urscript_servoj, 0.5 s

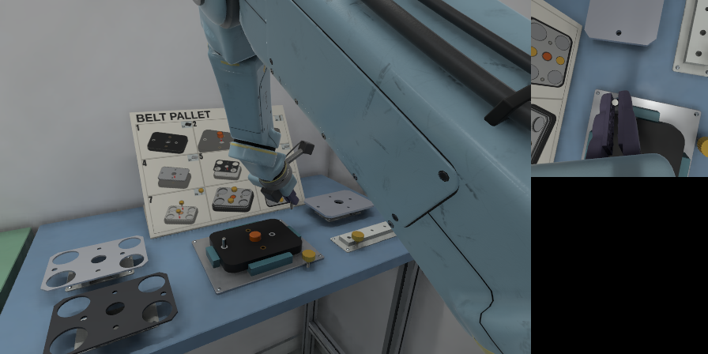R joints -15 47 -30 99 -44 28 -89, 639 -160 88, 24 -60 -77, -93 -36 -1, 6. Torso joints 538. Base. Camera 135 170 361, 83 -43 -34, -46 -89 1
servoj([-0.2605, 0.8250, -0.5186, 1.7243, -0.7753, 0.4935, -1.5459])
rq_move(234)
set_torso([0.538])
set_base([0.000, 0.000, 0.0000])

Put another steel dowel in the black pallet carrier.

servoj([-0.4366, 0.8450, -0.5553, 1.8068, -0.7559, 0.5865, -1.3857])
rq_move(254)
